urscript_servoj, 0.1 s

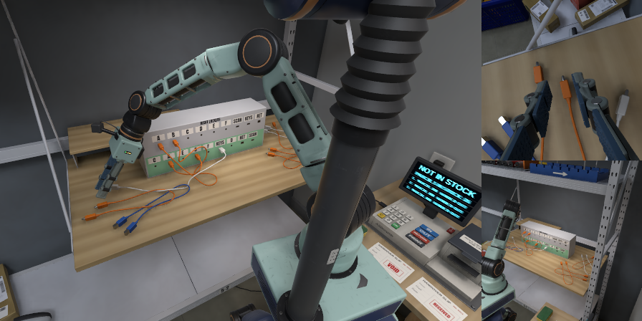R joints -20 39 31 89 17 38 -69, 411 518 71, -10 56 -82, 99 16 -1, 30. Torso joints 325. Camera -280 349 583, 78 -29 -56, -33 -94 4
servoj([-0.3534, 0.6858, 0.5376, 1.5544, 0.2956, 0.6549, -1.2078])
rq_move(200)
set_torso([0.325])

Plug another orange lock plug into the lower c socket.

servoj([-0.2120, 0.7539, 0.6653, 1.6401, 0.4256, 0.5335, -1.4251])
